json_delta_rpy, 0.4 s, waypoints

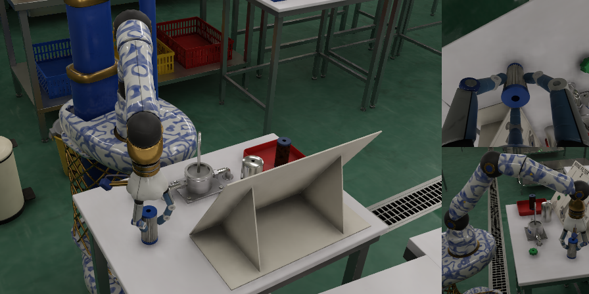R 488 -305 62, 0 1 -100, -39 92 1, 32, tips 0 -24 145, 21 12 145, -20 11 145. Camera 1206 -857 887, -56 61 -56, 72 69 4

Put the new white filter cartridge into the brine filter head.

{"arm": {"position": {"x": -1.7, "y": 10.2, "z": 32.7}, "grip": 0.12, "thumb": {"thumb_x": 0.0, "thumb_y": 26.6, "thumb_z": -14.0}, "index": {"index_x": -33.9, "index_y": -19.0, "index_z": -23.0}, "middle": {"middle_x": 33.2, "middle_y": -19.3, "middle_z": -23.6}}}
